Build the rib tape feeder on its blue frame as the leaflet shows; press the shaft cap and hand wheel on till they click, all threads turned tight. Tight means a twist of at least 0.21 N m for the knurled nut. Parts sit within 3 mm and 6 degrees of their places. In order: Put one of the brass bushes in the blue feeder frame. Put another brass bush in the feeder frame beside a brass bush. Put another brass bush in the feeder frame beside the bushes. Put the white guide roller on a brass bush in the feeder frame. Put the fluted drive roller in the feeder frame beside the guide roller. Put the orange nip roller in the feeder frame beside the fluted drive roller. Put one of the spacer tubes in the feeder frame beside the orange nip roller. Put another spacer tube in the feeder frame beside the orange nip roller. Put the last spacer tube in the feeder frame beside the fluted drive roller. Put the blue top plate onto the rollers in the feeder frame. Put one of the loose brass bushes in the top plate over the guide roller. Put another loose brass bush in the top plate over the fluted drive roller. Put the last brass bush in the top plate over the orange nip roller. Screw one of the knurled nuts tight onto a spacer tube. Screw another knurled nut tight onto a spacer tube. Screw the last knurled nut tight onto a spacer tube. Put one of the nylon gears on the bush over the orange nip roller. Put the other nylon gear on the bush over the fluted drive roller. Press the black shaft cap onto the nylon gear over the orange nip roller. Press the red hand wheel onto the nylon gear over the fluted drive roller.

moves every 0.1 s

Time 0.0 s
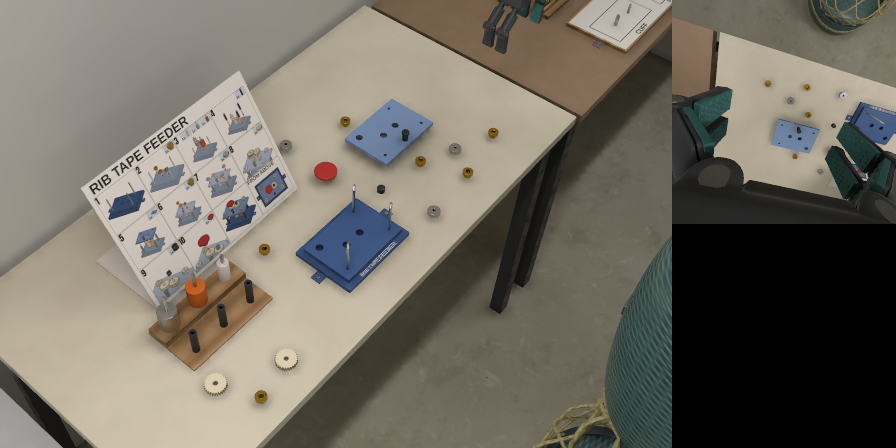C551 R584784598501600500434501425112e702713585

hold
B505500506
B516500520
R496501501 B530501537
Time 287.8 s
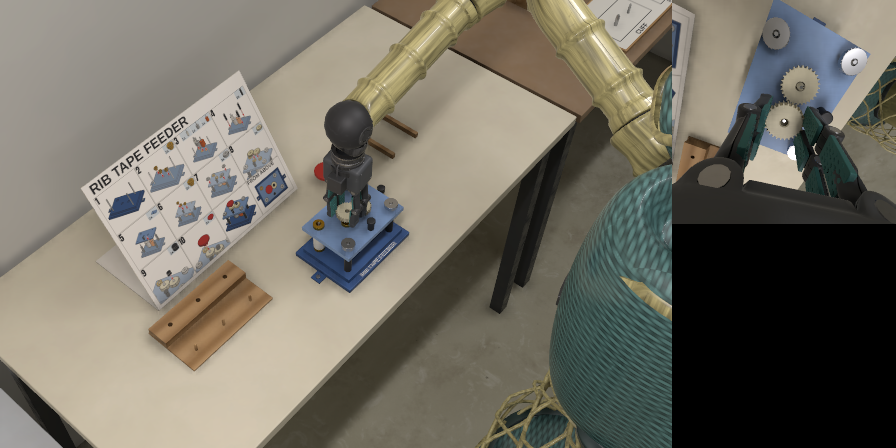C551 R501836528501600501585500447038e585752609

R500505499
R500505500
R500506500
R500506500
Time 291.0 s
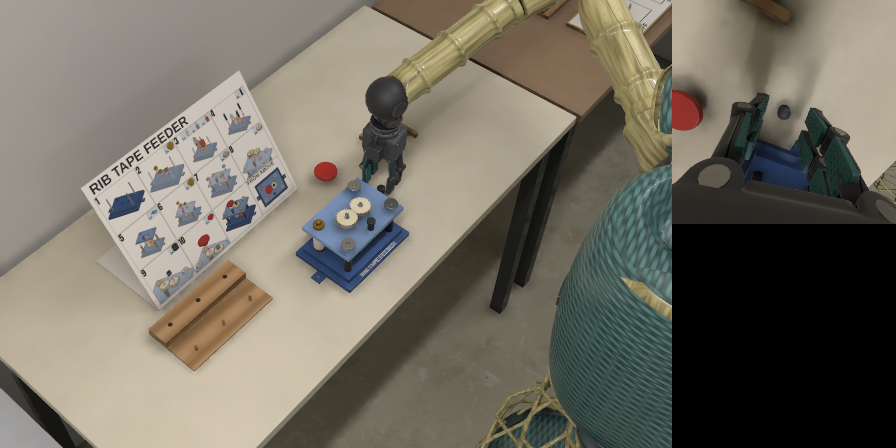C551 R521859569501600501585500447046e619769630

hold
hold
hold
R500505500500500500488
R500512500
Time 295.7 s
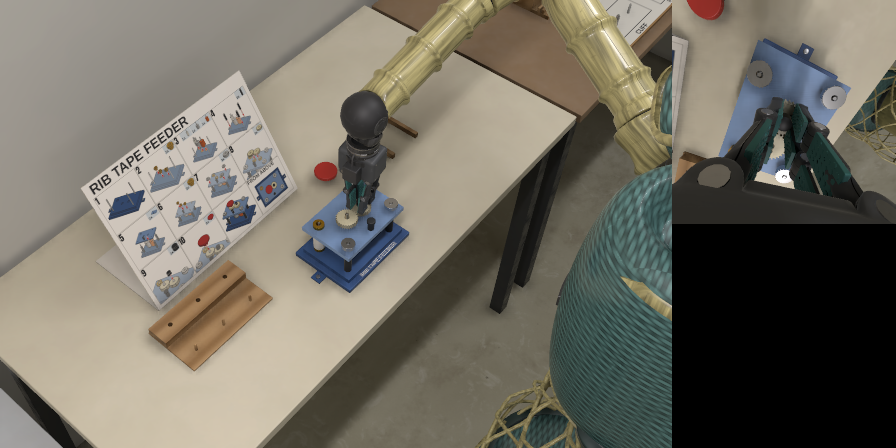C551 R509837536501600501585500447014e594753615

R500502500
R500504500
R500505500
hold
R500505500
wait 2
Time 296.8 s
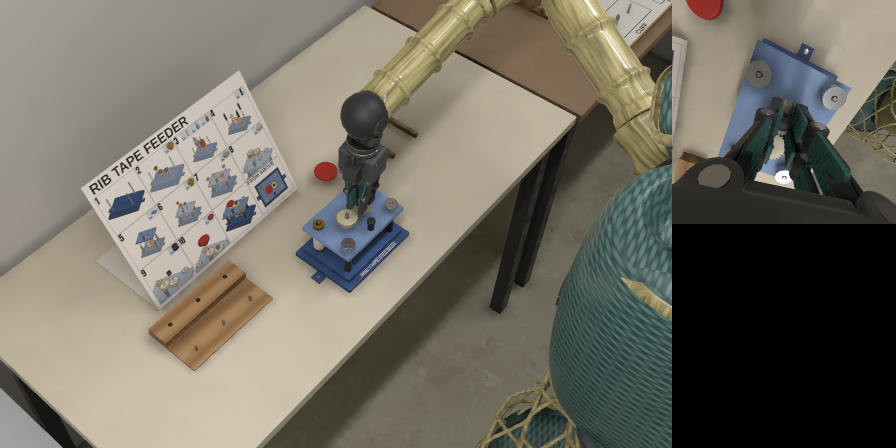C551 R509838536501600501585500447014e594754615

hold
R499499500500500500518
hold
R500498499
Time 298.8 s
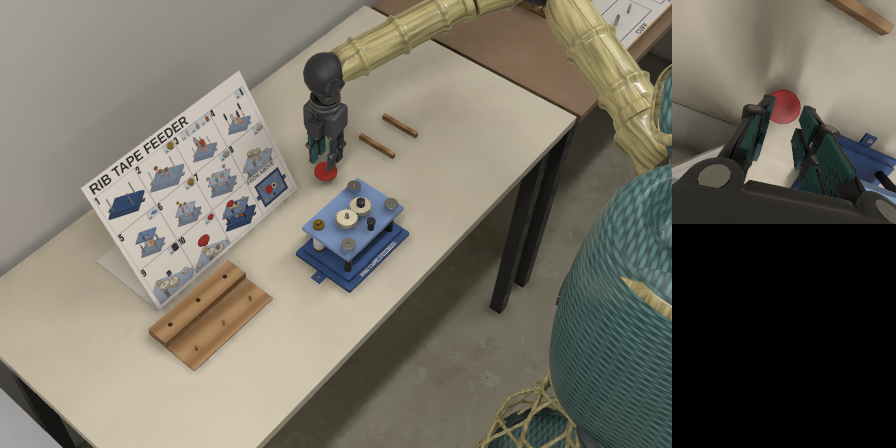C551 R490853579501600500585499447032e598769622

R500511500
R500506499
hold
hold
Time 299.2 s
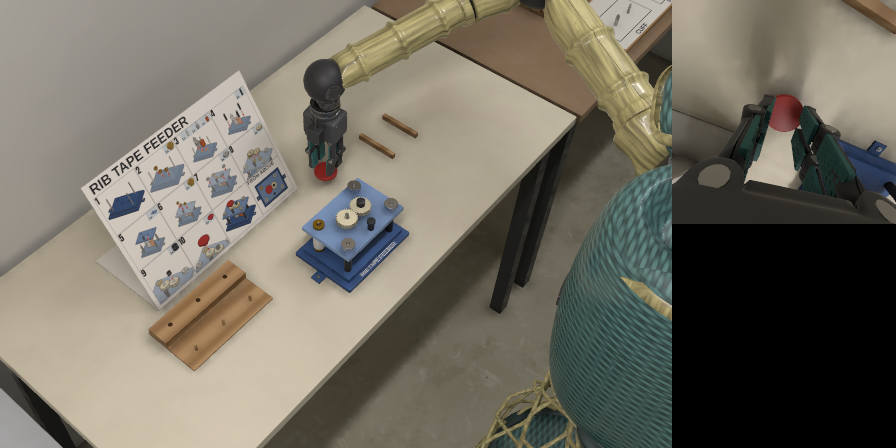C551 R490857579501600501585500447032e598770622

hold
R501501499501500500536
R501503499
R500507499
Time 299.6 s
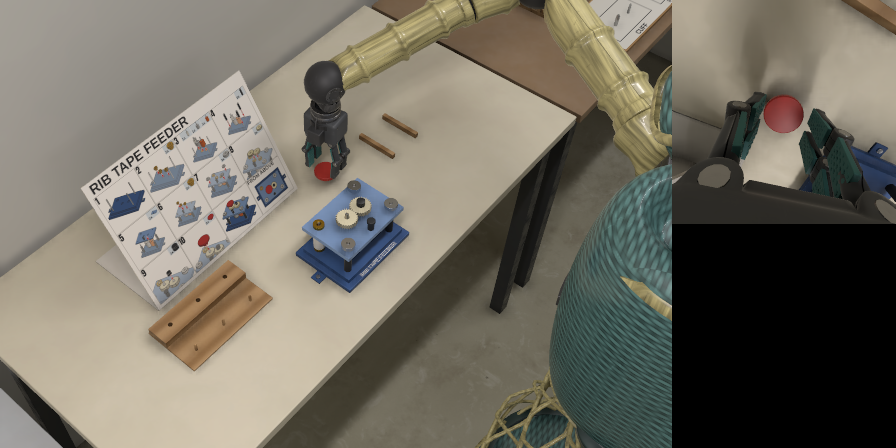C551 R490858579501600501585500447065e598770622

R500511499
R500513499
R500513499
R500510499
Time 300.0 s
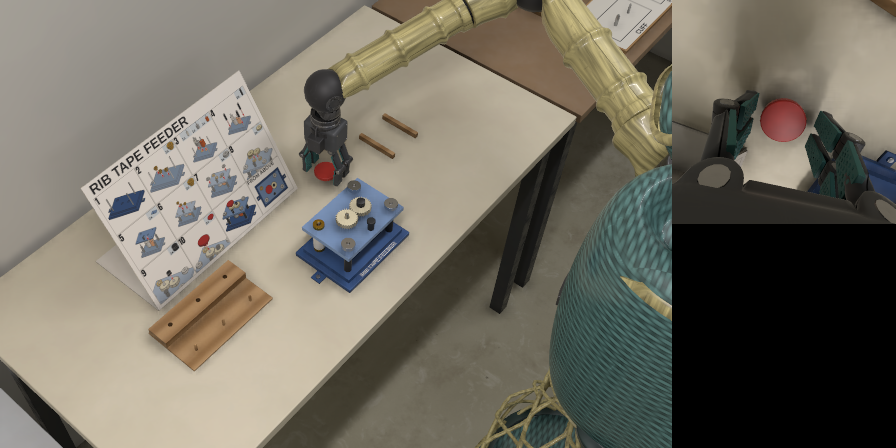C551 R490863579501600501585500447068e597771622

R500506500e499506501
hold
R500501500
hold
hold
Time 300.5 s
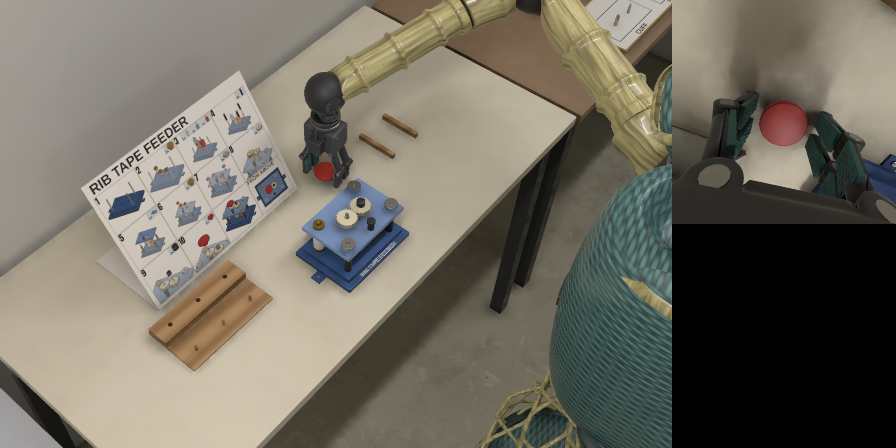C551 R490864579501600501585500447068e596773623

R500499499500500500470
hold
hold
hold
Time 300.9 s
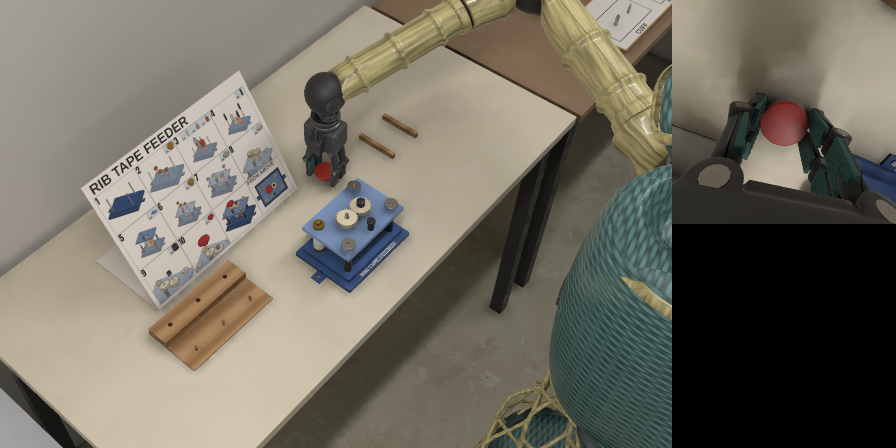C551 R490864579501600501585500447049e596773622

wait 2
R500496500
R500488499
R501478496
R502469491e503487498
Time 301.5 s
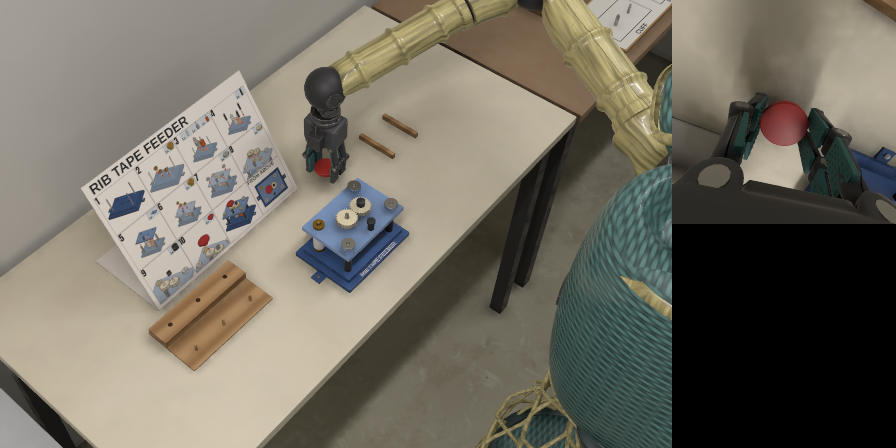C551 R490859579501600501585500447049e597770622

R503463483e503484497
R505462475e500482495
R506463468e498482494
R507467462
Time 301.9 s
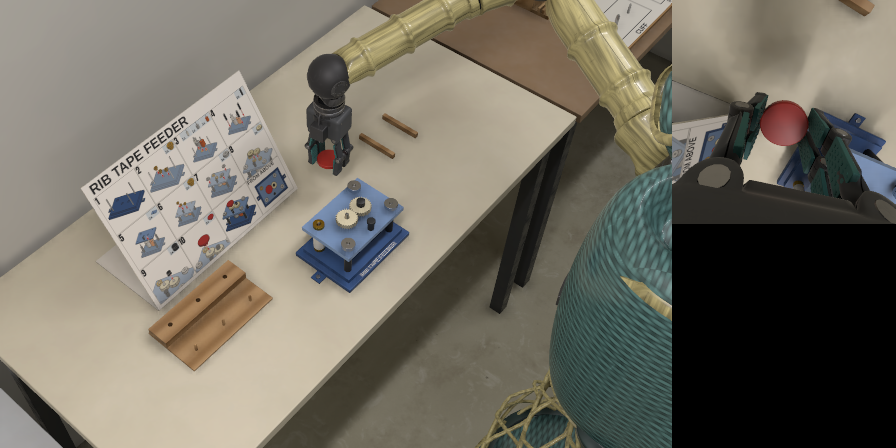C551 R493843569500600502585501447049e598763621

R508471460
R509474458499500499500
R509476456e491485490
R509478454e489486489
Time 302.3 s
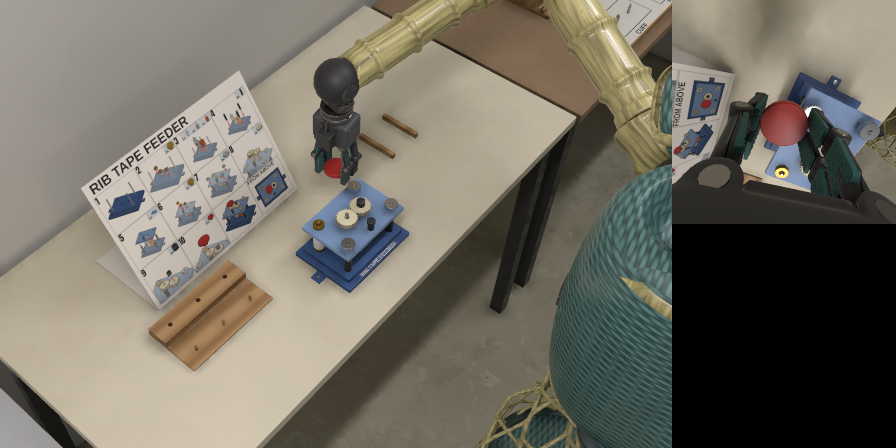C551 R497832551501600501585500447049e595754616

R509483455e487486487
R509486454e486486486
R508493460499500500500e487490488
R506503470e489496492
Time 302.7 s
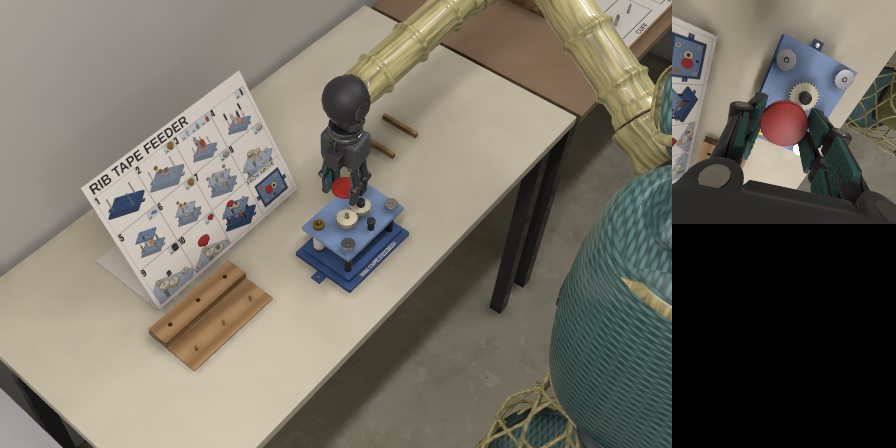C551 R501826532501600502585500447049e589748610

R504510483e492502496
R502511493
R500507499
hold
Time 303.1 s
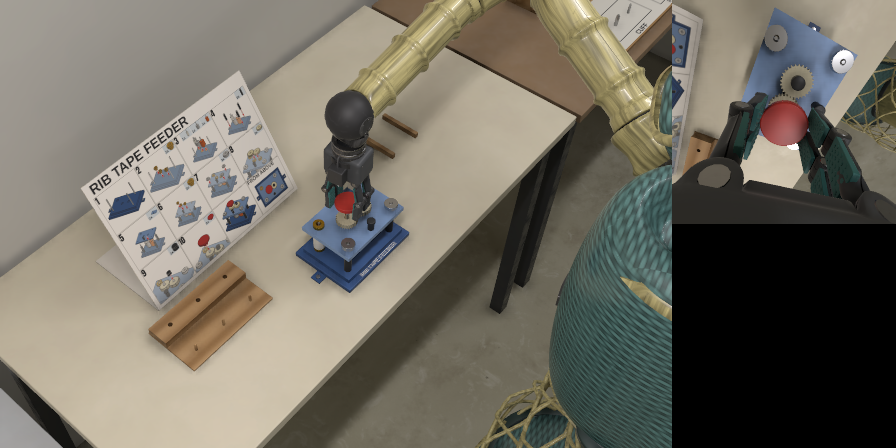C551 R502830527501600501585500447049e586749609

hold
hold
R500501500
R500504499
R499505499
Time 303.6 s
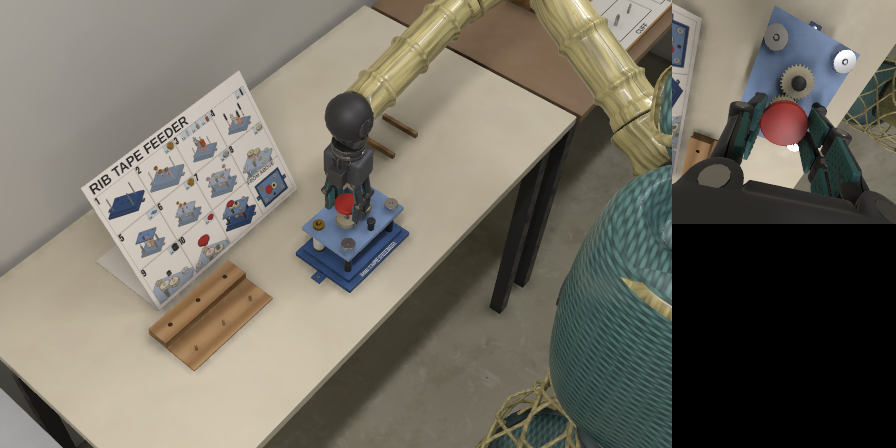C551 R502831527501600501585500447049e586750609

R499505500
R500505500
R501506500
R500506500
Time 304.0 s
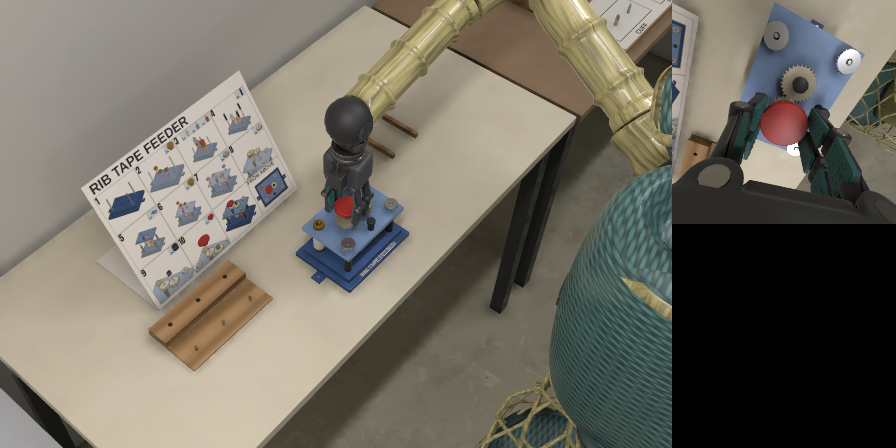C551 R502833527501600501585500447049e586750609

R500506499
R500505499
R500504499
hold
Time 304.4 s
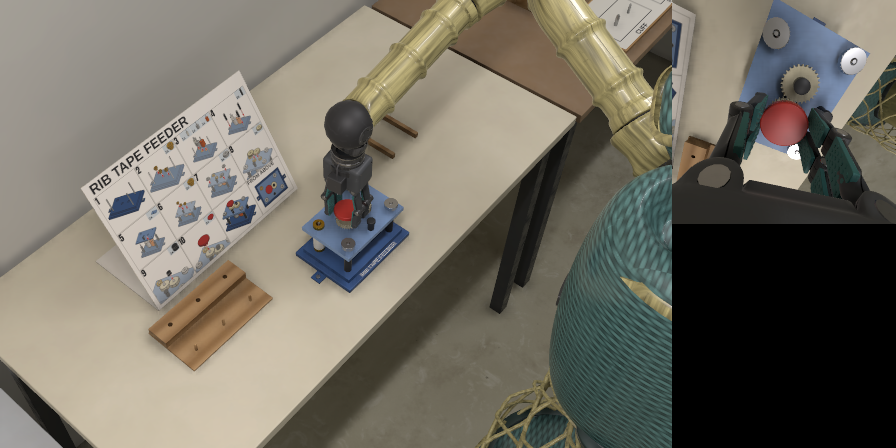C551 R501835527501600501585500447049e585751609

hold
R500502500e499505502
R500503500
R500505500
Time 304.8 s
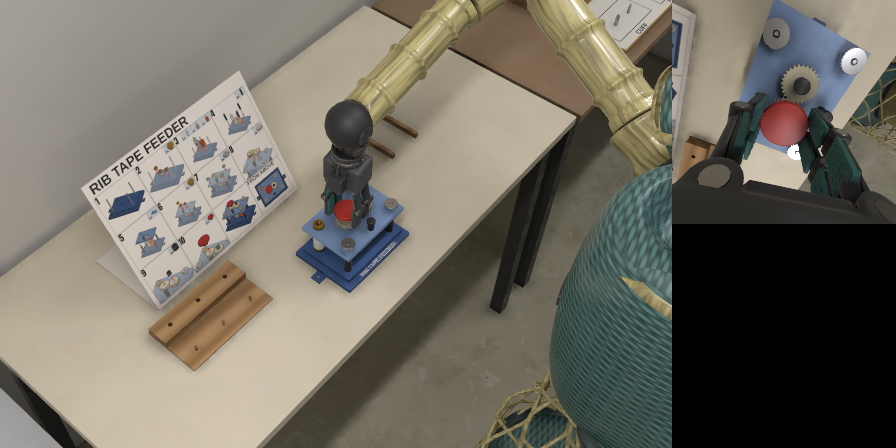C551 R501836527501600501585500447049e585752609

R500507500
R500508500
R500508500
hold
hold
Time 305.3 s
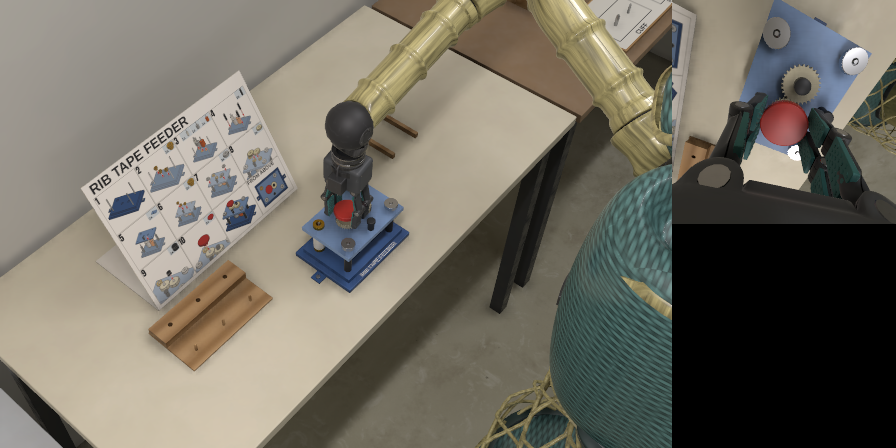C551 R501836527500600501585501447049e585752609

R501504500
R501500500
hold
hold
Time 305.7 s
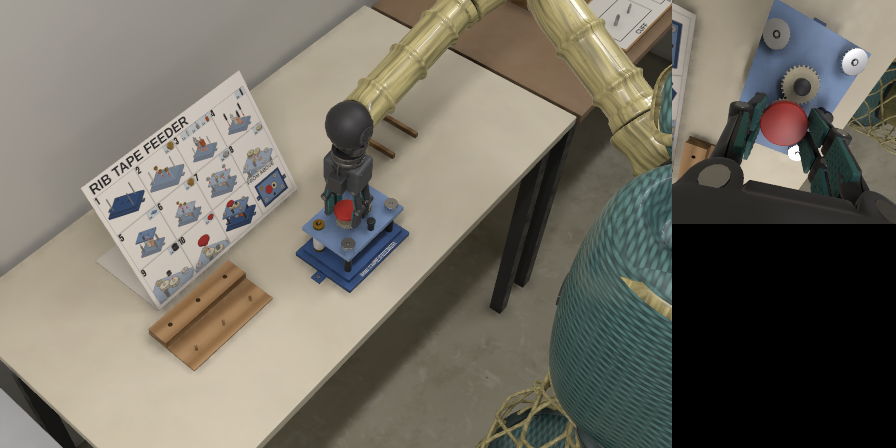C551 R501836528500600501585500447049e585752609

R500499499
hold
R500500499499500499525
hold
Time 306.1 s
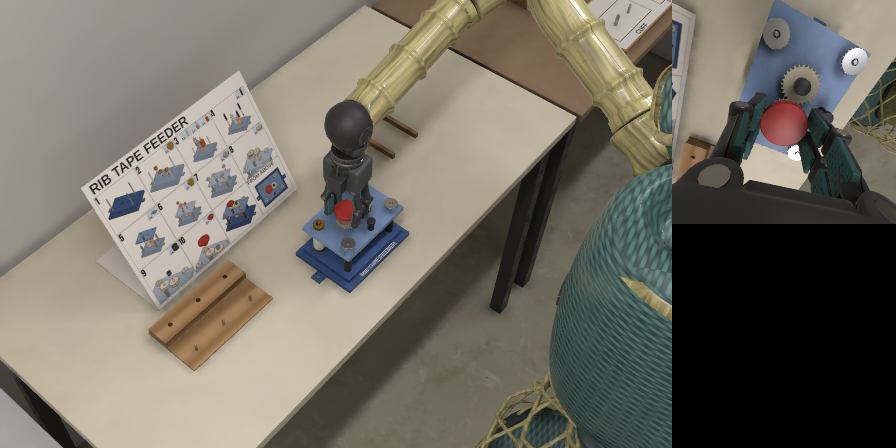C551 R502836527501600501585500447054e585751609

hold
R500499500500500500500
R500498500
R500493500
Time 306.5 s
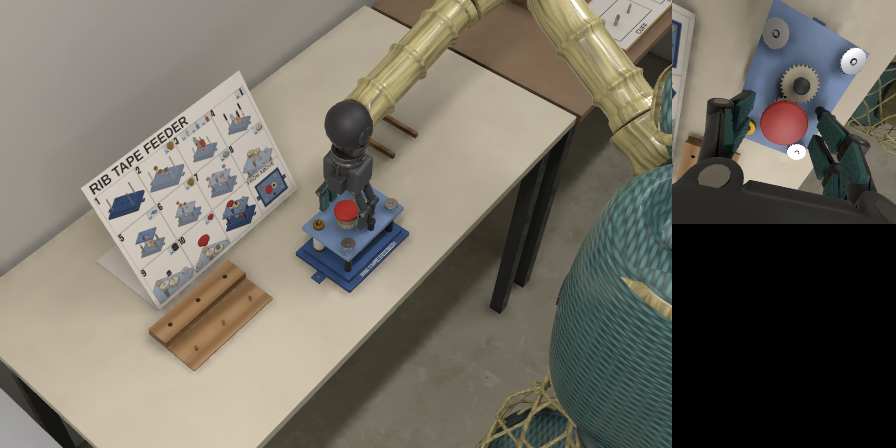C551 R502835527501600501585500447074e585751609

R500486500e503496500
R501475499e505492499
R504467496e508486498
R511461490e510481496
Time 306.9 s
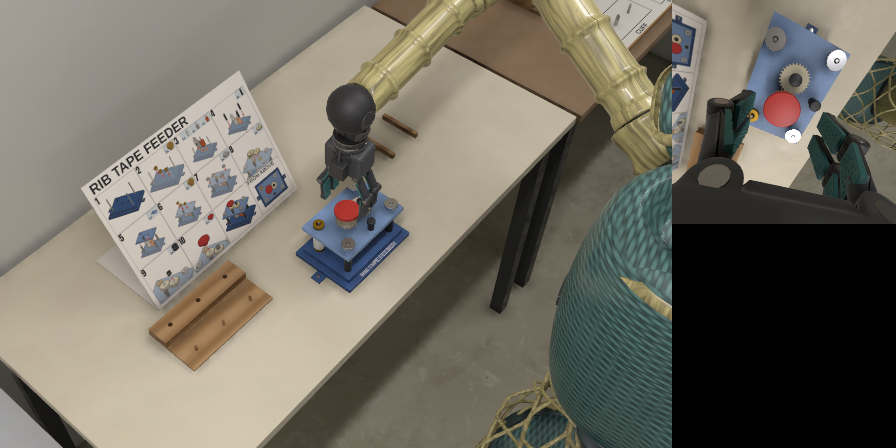C551 R503823526501600501585500447074e587747609

R518460484e510479495
R522465480e510480495
R524473479e508483495
R519483483
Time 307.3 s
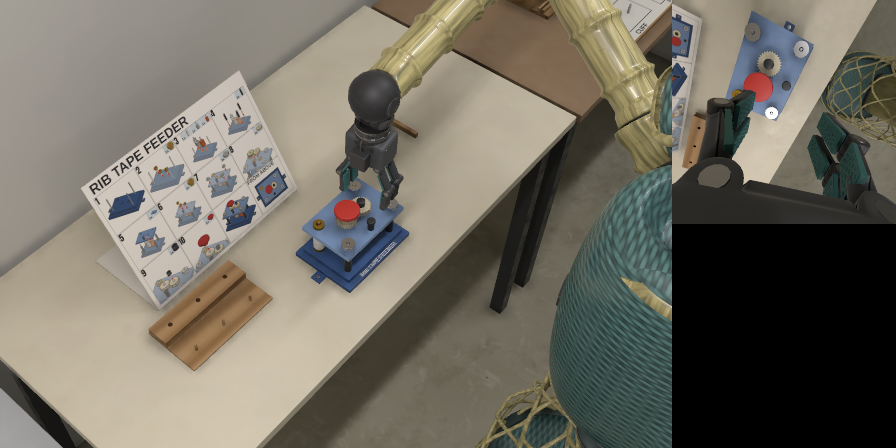C551 R513810518500600501585500447074e592739607

R513490488
R506497494
hold
hold
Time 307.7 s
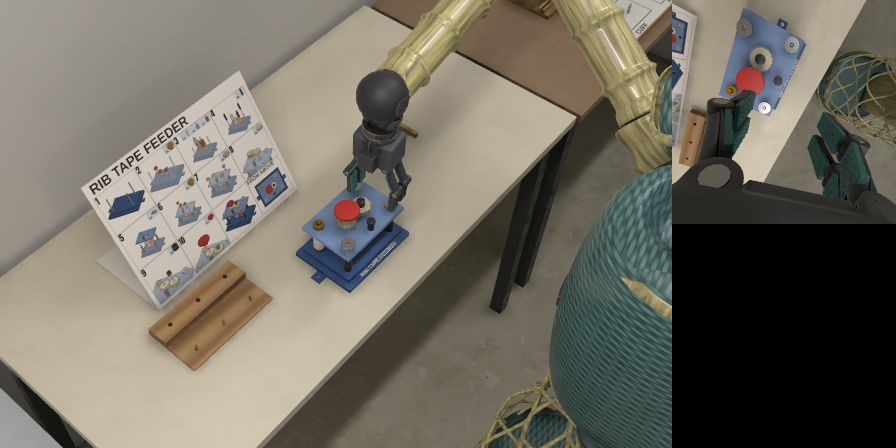C551 R515808516501600501585500447074e593737606

R500500499
hold
hold
hold
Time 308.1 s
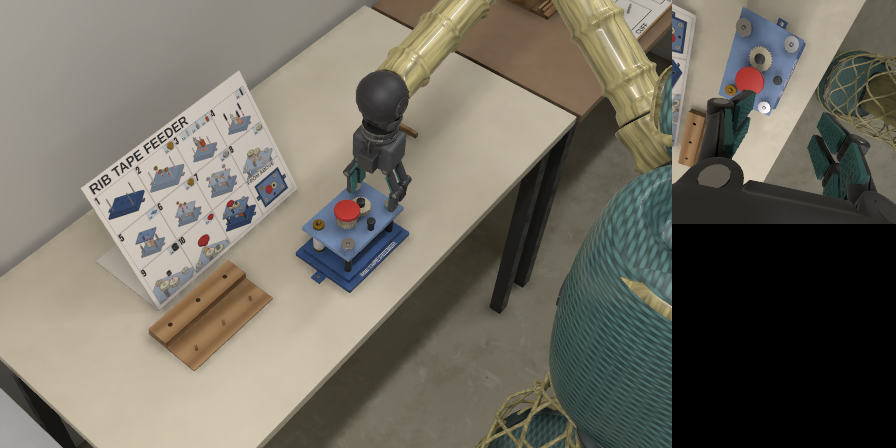C551 R515808516501600501585500447074e593737606

hold
hold
hold
hold
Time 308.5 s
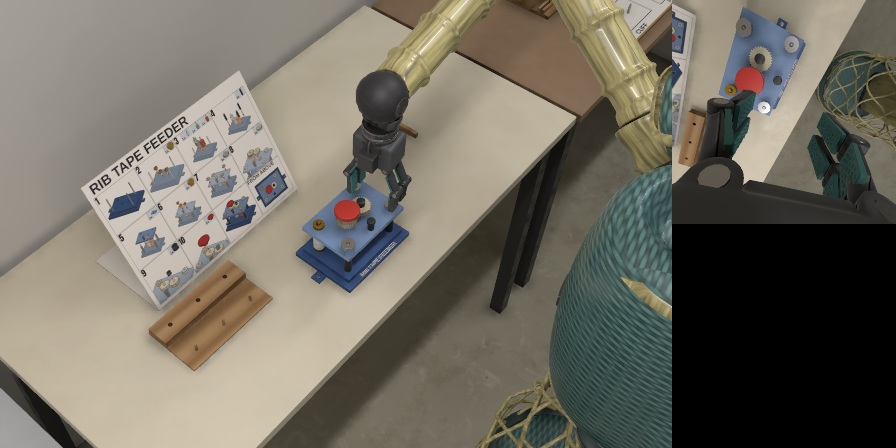C551 R515808516501600501585500447074e593737606

done
